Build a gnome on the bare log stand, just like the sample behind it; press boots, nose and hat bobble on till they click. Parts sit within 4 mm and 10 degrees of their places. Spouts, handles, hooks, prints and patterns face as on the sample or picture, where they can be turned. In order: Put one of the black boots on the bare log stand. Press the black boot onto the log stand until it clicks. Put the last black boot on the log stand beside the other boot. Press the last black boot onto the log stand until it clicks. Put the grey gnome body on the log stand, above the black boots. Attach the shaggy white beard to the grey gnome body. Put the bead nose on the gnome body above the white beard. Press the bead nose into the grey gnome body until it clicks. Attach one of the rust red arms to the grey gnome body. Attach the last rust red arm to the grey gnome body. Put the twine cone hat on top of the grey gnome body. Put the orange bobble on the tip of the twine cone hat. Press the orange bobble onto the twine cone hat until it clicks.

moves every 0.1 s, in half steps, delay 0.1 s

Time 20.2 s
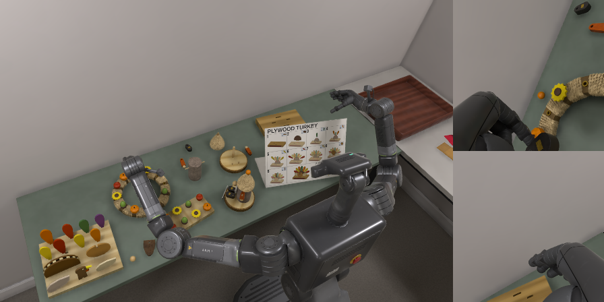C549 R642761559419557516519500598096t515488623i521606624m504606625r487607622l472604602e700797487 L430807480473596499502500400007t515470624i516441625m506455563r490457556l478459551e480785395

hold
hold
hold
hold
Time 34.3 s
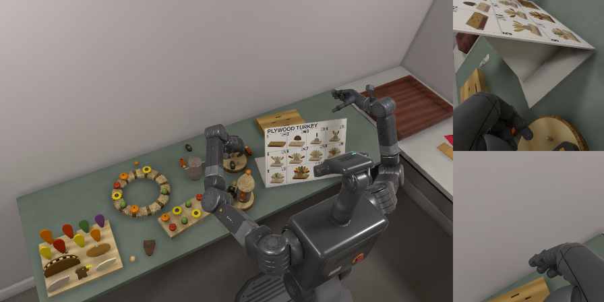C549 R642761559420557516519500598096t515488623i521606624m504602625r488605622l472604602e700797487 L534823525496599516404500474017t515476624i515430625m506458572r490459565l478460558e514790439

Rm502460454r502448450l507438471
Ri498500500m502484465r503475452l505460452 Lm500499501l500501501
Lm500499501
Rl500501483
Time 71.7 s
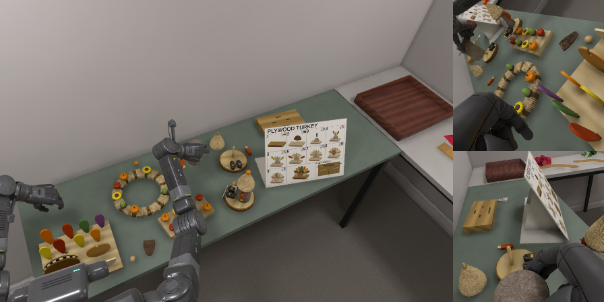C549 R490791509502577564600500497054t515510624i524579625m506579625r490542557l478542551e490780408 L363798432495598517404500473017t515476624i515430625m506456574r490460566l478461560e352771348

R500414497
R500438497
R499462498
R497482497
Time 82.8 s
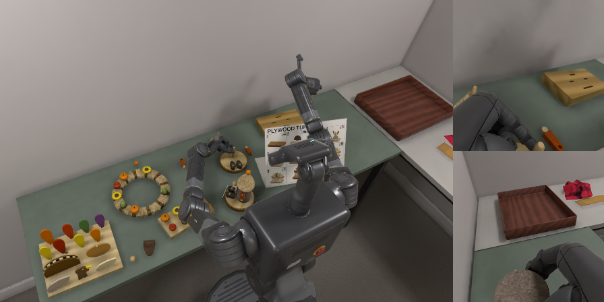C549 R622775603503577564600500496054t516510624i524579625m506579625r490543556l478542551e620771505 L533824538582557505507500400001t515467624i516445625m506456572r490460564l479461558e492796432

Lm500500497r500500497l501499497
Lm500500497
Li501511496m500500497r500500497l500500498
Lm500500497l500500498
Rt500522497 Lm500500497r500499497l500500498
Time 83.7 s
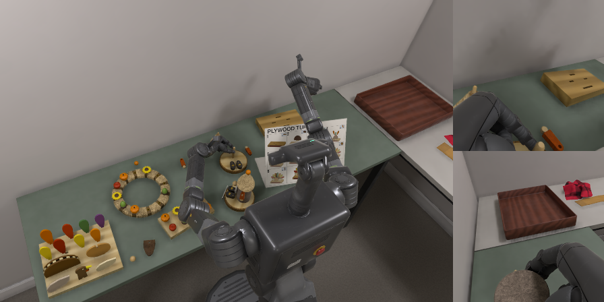C549 R622775603503577564600500496054t515510624i524579625m506580625r490543556l478542551e620771505 L532824537582557505507500400001t515466624i516445626m507456564r490459557l479460552e492797432

L476498481
L472496476500498500500
L467496473500498500500r499499499l500499499
L467496473500496500500
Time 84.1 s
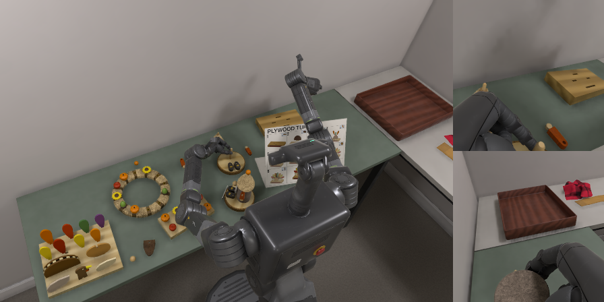C549 R622775603503577564600500496054t515510624i524579625m506580625r490543556l478542551e620771505 L528824534582558506508500400001t515466624i516445626m507455563r490458557l478459551e488799428

L467498473
L468496475500496500500
L466496476
L465496474500498500500
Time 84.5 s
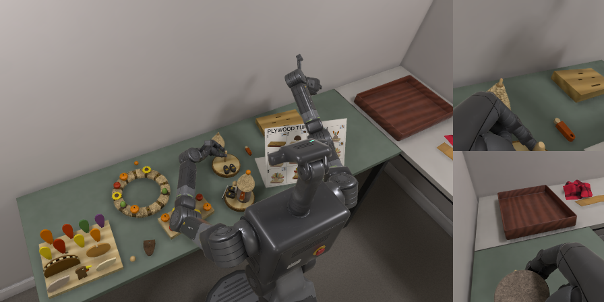C549 R622775603503577564600500496054t515510624i524579625m506580625r490543556l478542551e620771505 L521824530581558509511500401001t515466624i516446626m507455563r490458556l478458550e483801422

L468496475502498499500
L468496475
L468496475500498500500
Rt502522497m500489497 L467496473500498500500
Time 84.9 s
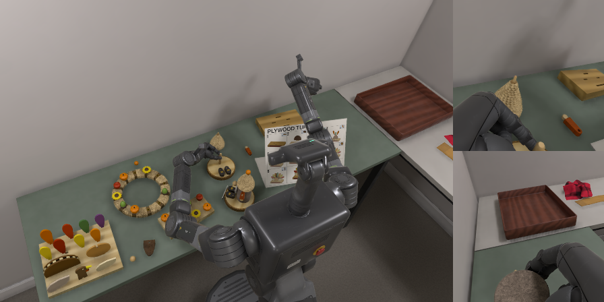C549 R622775603503577564600500496054t515510624i524579625m506580625r490543556l478542551e620771505 L516824526581557510512500401001t515466624i516446626m507455563r490458556l478458550e481802419

L467496473500496500500
L467496473
L468496475500498500500
L468498475500498500500
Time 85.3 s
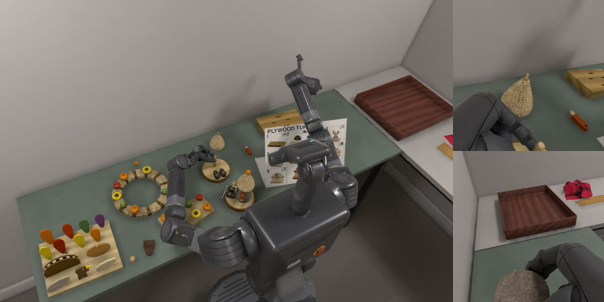C549 R622775603503577564600500496054t515510624i524579625m507579625r490543556l478542551e620771505 L509824521581558512514500401001t515466624i516446626m507455563r490458556l478458550e476804413

L468496475500496500500
L468498475e479498476
L468498475
L465498474500498500500
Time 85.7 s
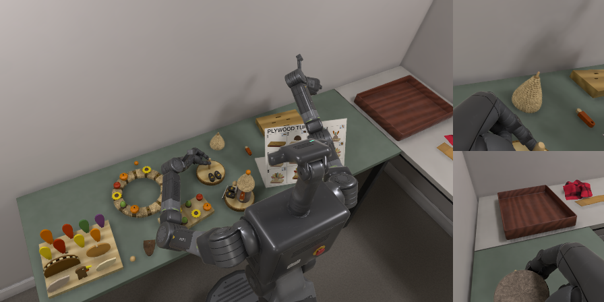C549 R622775603503577564600500496054t515510624i524579625m507579625r490543556l478542551e620771505 L503824518581558513516500401001t515467624i516446626m507455563r490458556l478458550e474804409

L465496474
L467496473502496499500
L468496475
L468498475500496500500
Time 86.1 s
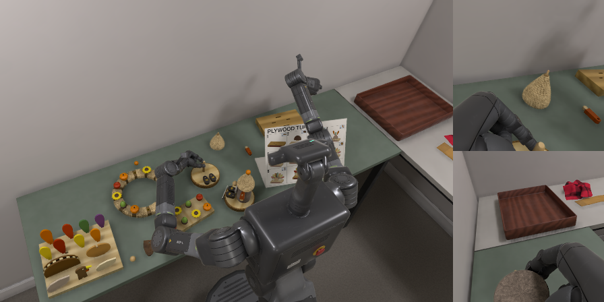C549 R622775603503577564600500496054t515510624i524579625m507579625r490543556l478542551e620771505 L496824513580558515519500402001t515467624i516446626m507455563r490458556l478458550e470804403

L469498476
L473496478500498500500t501491498i502509497r500499500
L477496483t501494498i501506498m500500501l500500501
L484496487t501495499i501505499m500501502r500500502l501501502
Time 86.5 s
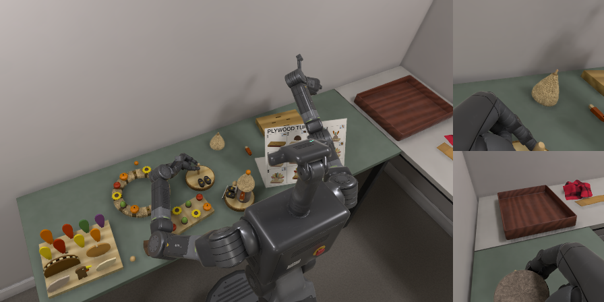C549 R622775603503577564600500496054t515510624i524579625m507579625r490543556l478542551e620771505 L491824509580558516520500402001t515467625i516446626m507455563r490457556l478458550e468804400

Rt503522497 L491498492t500497499i500503499m500500501r500501501l500500501
Lt500499500i500501500m500500499r500500499l500500499
Lt500501500i500499500
Lt500501500i500498500
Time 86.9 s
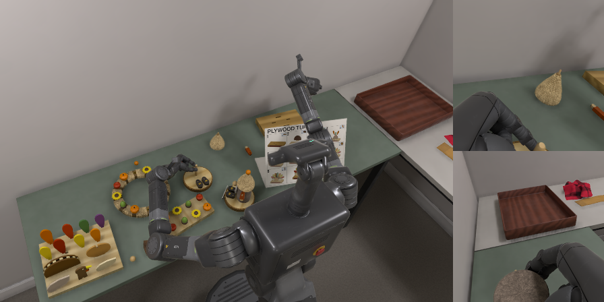C549 R622775603503577564600500496054t516510624i524579625m507579625r490543556l478542551e620771505 L489824508580558516520500402003t515468625i516445626m507455564r490457556l478458551e467804399

Lt500502499i500498499
Lt500503500i500497500
L500498497t500506500i499491500m500500502r500501504l501502502
Lt500503500m500501507l501502505
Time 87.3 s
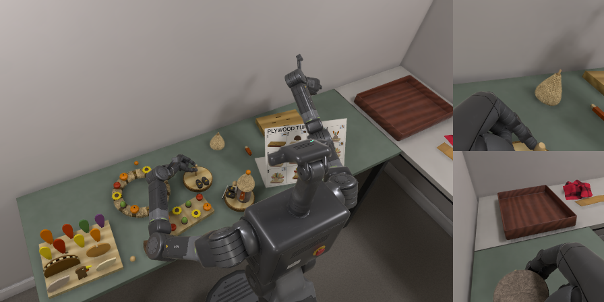C549 R622775603503577564600500496054t517510624i524579625m507579625r490543556l478542551e620771505 L489824508580558516520500402006t515470624i516443626m507455563r490457556l478458550e467804399

Lt500501500m500500505r500503504l501501504
R500496497 Lt500499500m500500503r500501505l501501506
Rt500522497 Lt500499500m500500502r500501505
Lr500500504l500500504
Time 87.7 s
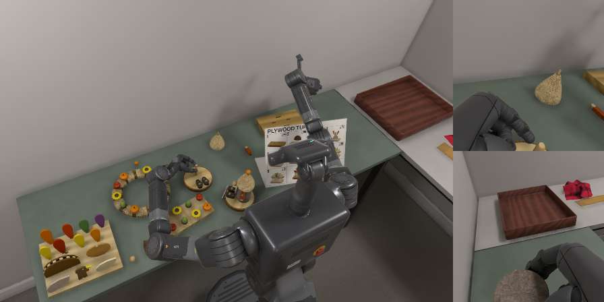C549 R622775603503577564600500496054t517510624i524579625m507579625r490543556l478542551e620771505 L489824508580558516520500402012t515473625i515435626m507456569r490460562l479461557e467804399

Lm500500502
Lm499500502r500500501
Lm499500502r500500501
Lm500500502
Lm500500502
Lt500501500i500498500m500500502
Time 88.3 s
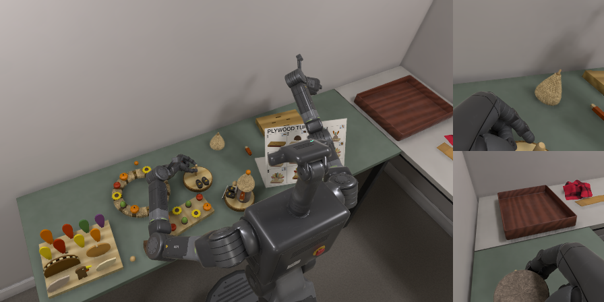C549 R622775603503577564600500496054t516510624i524579625m507579625r490543556l478542551e620771505 L489824508580558516520500402012t515472624i515434626m506456573r490460566l478461560e467804399

L496492495t500507500i500493500
L492486496t500510500i500490500
L484474493
L478464493
L472458492
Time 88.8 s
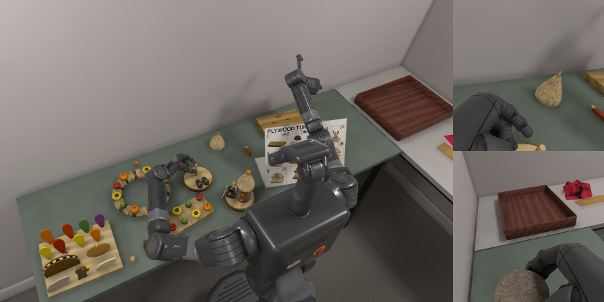C549 R622775603503577564600500496054t516510624i524579625m507579625r490543556l478542551e620771505 L488822508580558516520500402025t515481625i515425626m506456574r490460566l478461560e466803399

L474458494
L481468493
L486478493
L493488495
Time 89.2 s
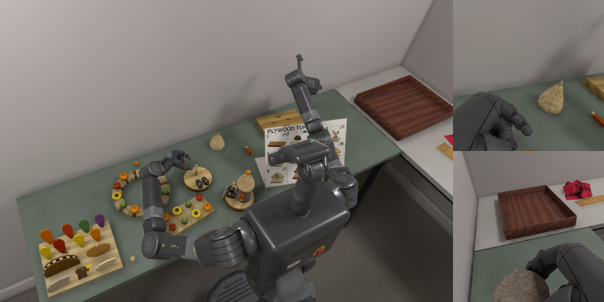C549 R622775603503577564600500496054t516510624i524579625m507579625r490543556l478542551e620771505 L483815507580558516520500402027t515482624i515424626m506456574r490460566l478461560e463800399

hold
hold
hold
R500486497 L502488499
R500474497 L502474499
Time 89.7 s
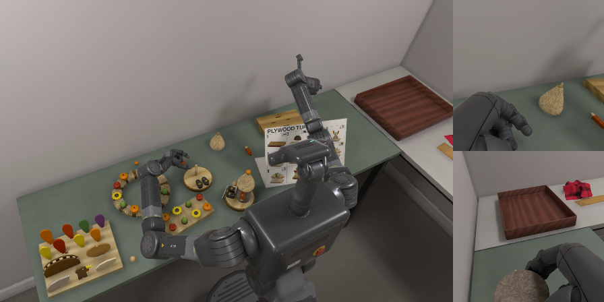C549 R622775603503577564600500496054t516510624i524579625m507579625r490543556l478542551e620771505 L482813506580558516520500402027t515482624i515424626m506456574r490460566l478461560e463800399

R500450497 L500452497
R500434497 L500434497
R499422496 L500412497
R499422496 L500396497
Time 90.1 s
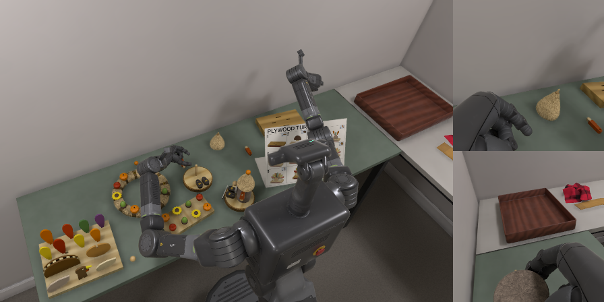C549 R622767603503577564600500496054t516510624i524579625m507579625r490543556l478542551e619767506 L482806507580558516520500402027t515482624i515424626m506456574r490460566l478461560e461797400

R500438497 L500386497
R500458497 L500386497
R500478497 L500384497e474446522
L500384497
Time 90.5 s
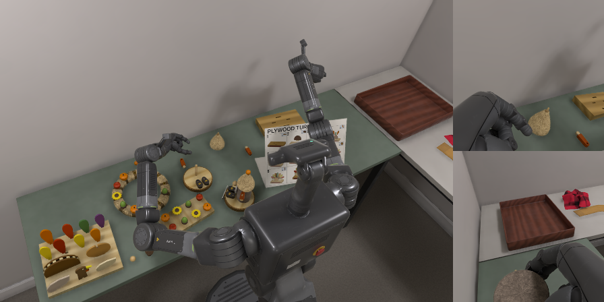C549 R622756603503577564600500496054t516510624i524579625m507579625r490543556l478542551e617759508 L482786506580558516520500402027t515482624i515424626m506456574r490460566l478461560e457790403

L500386497
L500390497
L500402497
L500416497
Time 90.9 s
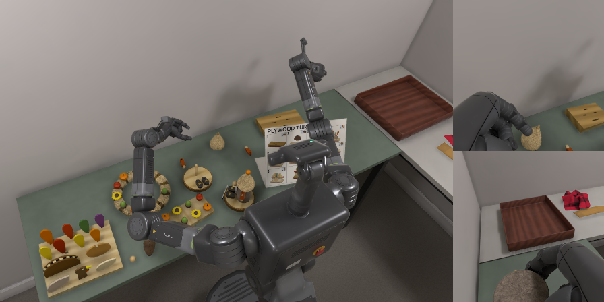C549 R622755603503577564600500496054t516510624i524579625m507579625r490543556l478542551e617759508 L482762506580558516520500402027t515482624i515424626m506456574r490460566l478461560e452776409

L500440497
L500458497
L500480497
L500492497
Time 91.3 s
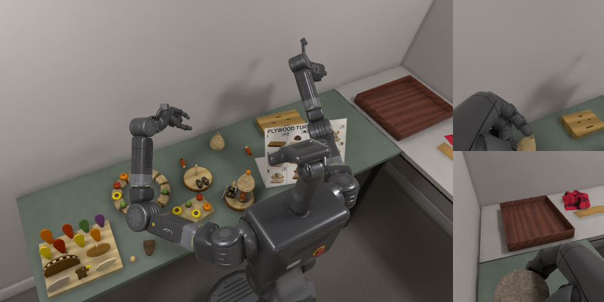C549 R622755603503577564600500496054t516510624i524579625m507579625r490543556l478542551e617759508 L482752506580558516520500402027t515482624i515424626m506456574r490460566l478461560e452772412

L500498497
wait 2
R500502497 L500504497
R500516497e484524500 L499518498e506526508
R499536498e474550501 L499538498e509550513
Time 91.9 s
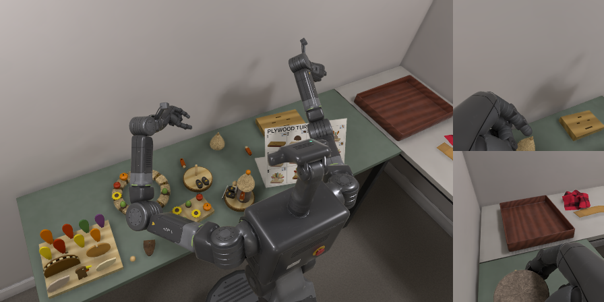C549 R622755603503577564600500496054t516510624i524579625m507579625r490543556l478542551e617759508 L482752506580558516520500402027t515482624i515424626m506456574r490460566l478461560e452772412

R497556500e467568502 L500554500499500498500e510570518
R500556500e470570502 L500556500e507570515
R500550497e473566502 L500550497e505564512
R500538494e473558505 L500538494e502556512
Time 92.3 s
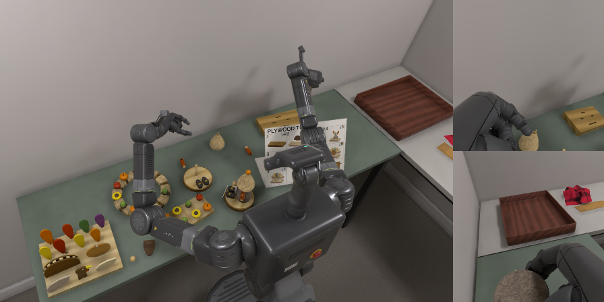C549 R622766603502577564600500496054t516510624i524579625m507579625r490543556l478542551e612770508 L482762507580557516520499402027t515482624i515424626m506456574r490460566l478461560e454783414

R500520494e471546506 L502522493e500546518
R500502494e475522505 L502504496501500502500e500524516
hold
R502492496
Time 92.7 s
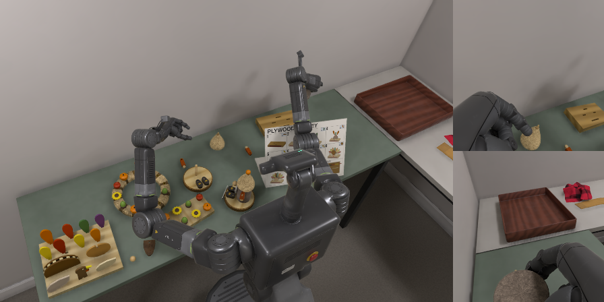C549 R622770603502577564600500496054t516510624i524579625m507579625r490543556l478542551e607780509 L482766507580557516520499402027t515482624i515424626m506456574r490460566l478461560e454792417

hold
hold
L495494494
L490486488
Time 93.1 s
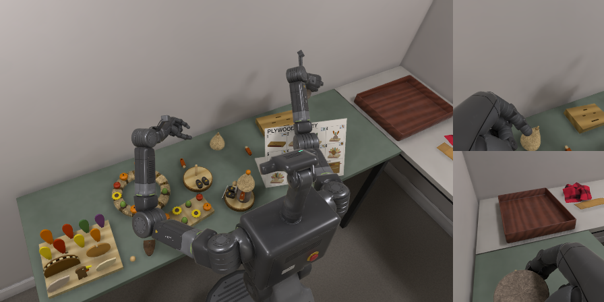C549 R622770603503577564600500496054t516510624i524579625m507579625r490543556l478542551e607780509 L482766506580558516520500402027t515482624i515424626m506456574r490460566l478461560e454792417

L478480474
L468482459
L451490442
L436496428
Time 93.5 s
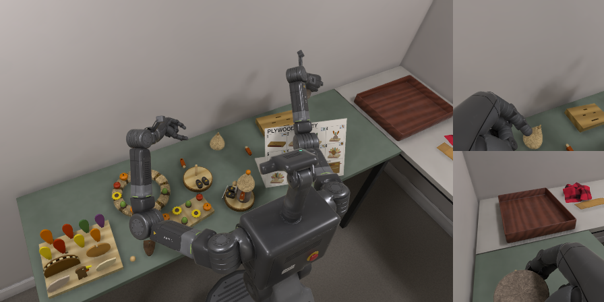C549 R622770603503577564600500496054t516510624i524579625m507579625r490543556l478542551e607780509 L477763501580558517520500402027t515482624i515424626m506456574r490460566l478461560e452791414

L430498421
L431496422
L440494433
L453494445
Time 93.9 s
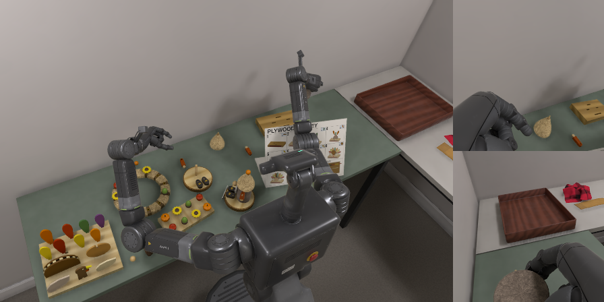C549 R622770602503577564600500496054t516510624i524579625m507579625r490543556l478542551e607780509 L462762486580558517521500402027t515482624i515424626m506456574r490460566l478461560e446791402

L469494463
L481494474
L491496487
hold
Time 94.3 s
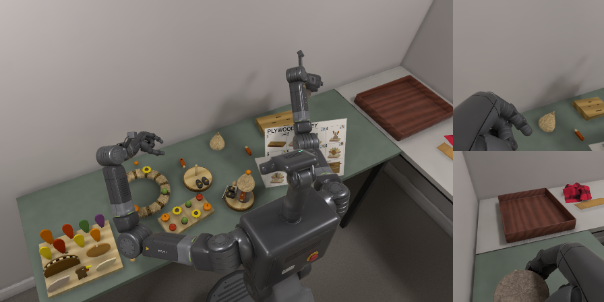C549 R622770602503577564600500496054t516510624i524579625m507579625r490543556l478542551e607780509 L458762481580557517520500402027t515482624i515424626m506456574r490460566l478461560e444790398

hold
L502498499
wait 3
L503498500
hold
hold
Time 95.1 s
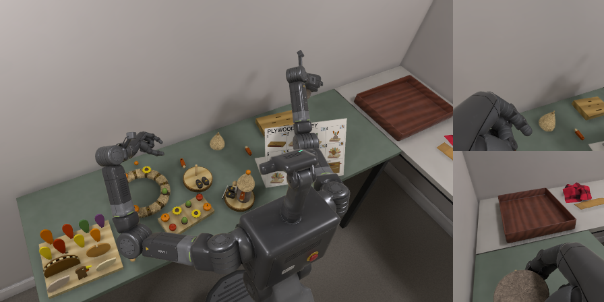C549 R622770602503577564600500496054t516510624i524579625m507579625r490543556l478542551e607780509 L458762481580558516520500402027t515482624i515424626m506456574r490460566l478461560e444790398

L503498497
hold
hold
R499496496501498502500
R496494493504494502500
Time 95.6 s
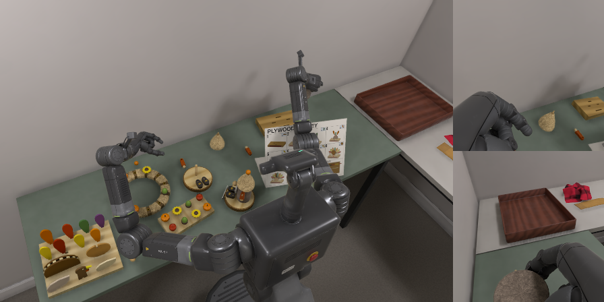C549 R622770602503577564600500496054t516510624i524579625m507579625r490543556l478542551e607780509 L458762481580558516520500402027t515482624i515424626m506456574r490460566l478461560e445790398

R490494485508486504500
R485492476511476507500
R481488466516464510500
R480484454520456514500t500522497m500490498
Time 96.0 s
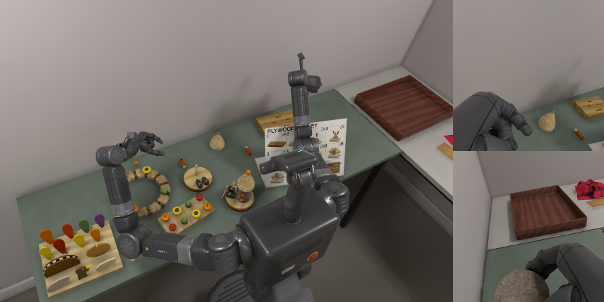C549 R619769600493573568600503507054t516510624i524579625m507579625r490543556l478542551e608785508 L458762481580558516520500402027t515482624i515424626m506456574r490460566l478461560e445790398

R479484447521450516500
R479484442523446517500
R481484440523442515500
R484484440523440515500
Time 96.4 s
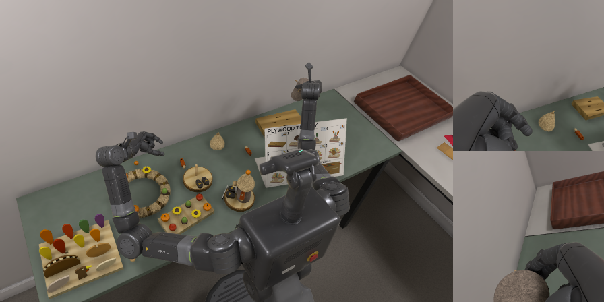C549 R613766590462560570591509541054t515510624i524579625m507579625r490543556l478542551e611799503 L458762481580558516520500402027t515482624i515424626m506456574r490460566l478461560e445790398

R484486440521440516500e523544475
R484488440519440516500
R482490439519442513500
R482490439519442510500
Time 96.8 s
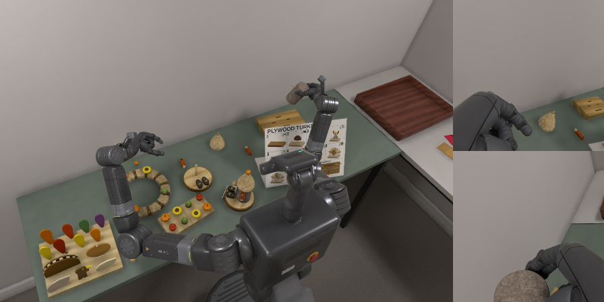C549 R608763577428545554563508577054t515510624i524579625m507579625r490543556l478542551e616810497 L458762481580558516520500402027t515482624i515424626m506456574r490460566l478461560e445790398

R478492440519442507500
R474494441518444503500
R465494443519448494500
R456492448520454486500
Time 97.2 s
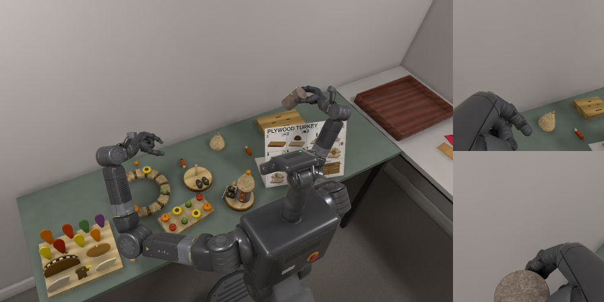C549 R603762566413538532535499594054t515510624i524579625m507579625r490543556l478542551e617813494 L458762481580558516520500402027t515482624i515424626m506456574r490460566l478461560e445790398

R444488453523458478500
R436486455526460475500t503522497
R426482456529460473500
R424480457529460473500
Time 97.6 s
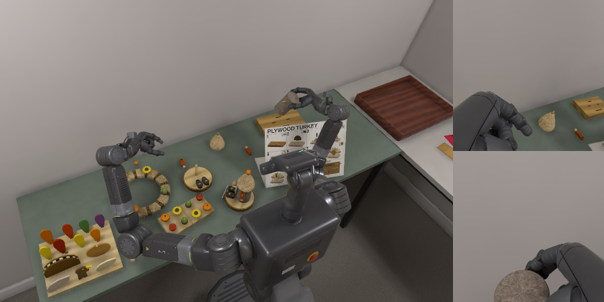C549 R591760557413547514506481598054t515510624i524579625m507579625r490543556l478542551e618813494 L458762481580558516520500402027t515482624i515424626m506456574r490460566l478461560e445790398

R421478457530458474500
R421478457529456475500
R419478454529454478500e477474517
R420480452527452482500
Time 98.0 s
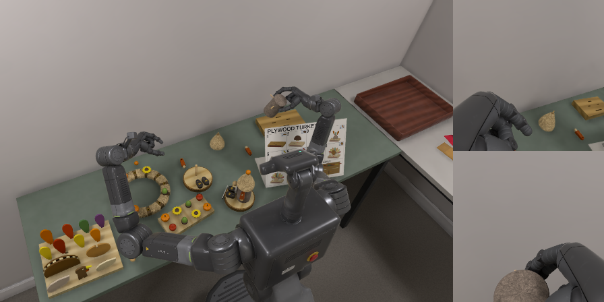C549 R576757549421561501474465590054t516510624i524579625m507579625r490543556l478542551e617810497 L458762481580558516520500402027t515482624i515424626m506456574r490460566l478461560e445790398

R419482451525450484500e490474516
R420484450524450485500e496472517
R420488450522452486500
R416490448521450487500
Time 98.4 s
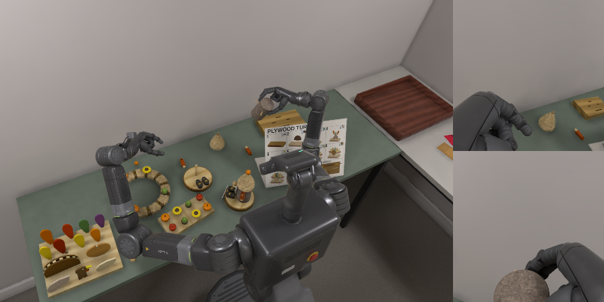C549 R561755539431571488443456570054t516510624i524579625m507579625r490543556l478542551e615804500 L458762481580558516520500402027t515482624i515424626m506456574r490460566l478461560e445790398

R412494446519450489500
R411498445515450490500e469468513
R410502443512450490500e467470510
R410508443509450489500
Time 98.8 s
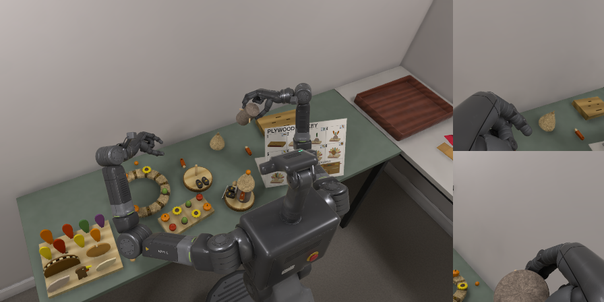C549 R544755529443578475421455541054t516510624i524579625m507579625r490543556l478542551e608798502 L458762481580557516520500402027t515482624i515424626m506456574r490460566l478461560e445790398

R408516444507454489500
R404522445505456488500e442472500
R399532446501460486500e453470500
R399542449498462486500e466464503
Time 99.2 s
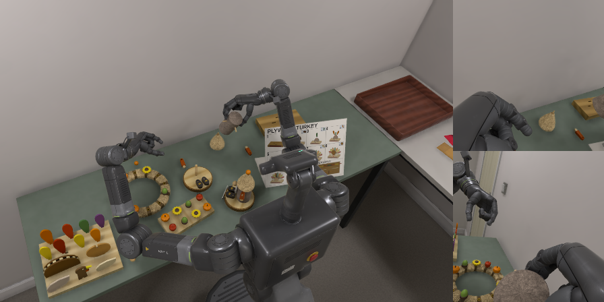C549 R523759517462584462408463509054t516510624i524579625m507579625r490543556l478542551e596791504 L458762481580557516520500402027t515482624i515424626m506456574r490460566l478461560e445790398

R403554454493468482500e471462503
R405564460492474481500e471460503
R410576469486484478500e466464500
R415586478485490476500e451472489
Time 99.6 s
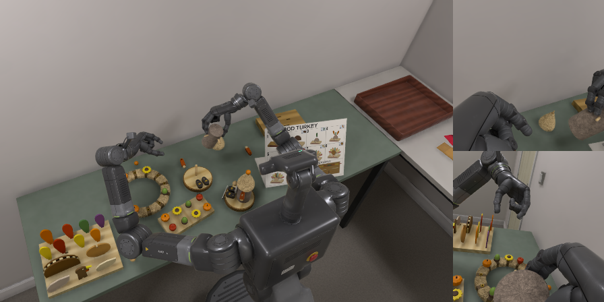C549 R505772509482586452403475493054t516510624i524579625m507579625r490543556l478542551e589783504 L458762481580557516520500402027t515482624i515424626m506456574r490460566l478461560e445790398

R426592487481498474500
R438592495479502476500
R457582502481508477500
R474564506484508482500t500522497
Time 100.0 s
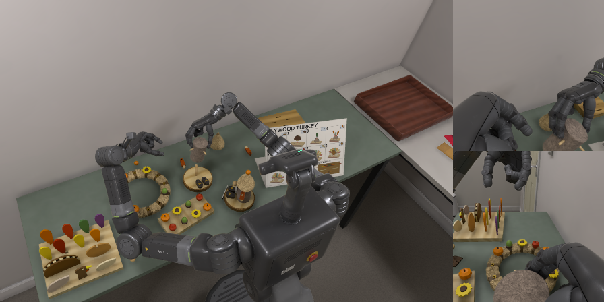C549 R492789508496580440401491495054t516510624i524579625m507579625r490543556l478542551e579781500 L457762481580557516520500402027t515482624i515424626m506456574r490460566l478461560e445790398

R489540509490508488500
R497524505492506494500
hold
R503502500499502498500
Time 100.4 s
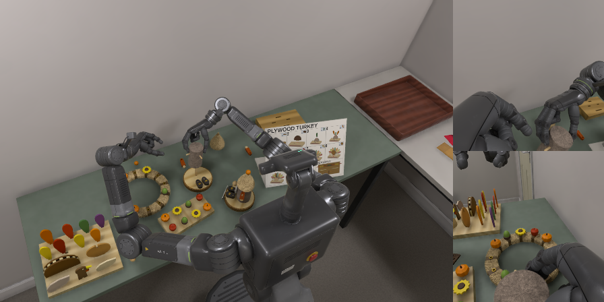C549 R490795509498576435400497499054t515510624i524579625m507579625r490543556l478542551e576781498 L458762481580557516520500402027t515482624i515424626m506456574r490460566l478461560e445790398

hold
hold
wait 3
R506498500
Rt502522497
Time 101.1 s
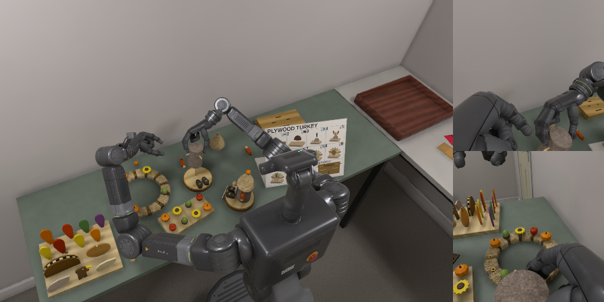C549 R490795509498576435400497500054t515510624i524579625m507579625r490543556l478542551e576781498 L458762481580557516520500402027t515482624i515424626m506456574r490460566l478461560e445790398

R506498500
hold
hold
R504500499
R504504499502500499500
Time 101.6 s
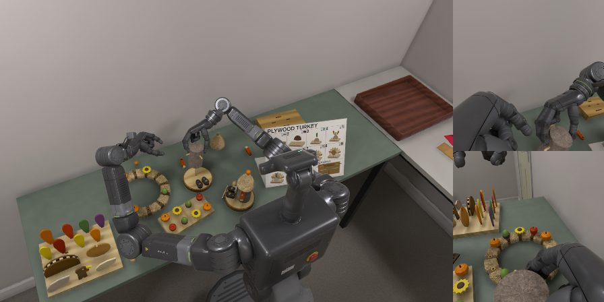C549 R491795509498576435400497500054t515510624i524579625m507579625r490543556l478542551e576781498 L458762481580557516520500402027t515482624i515424626m506456574r490460566l478461560e445790398

R504508499
R503510497502500499500
R505512496502500499500
R504512499
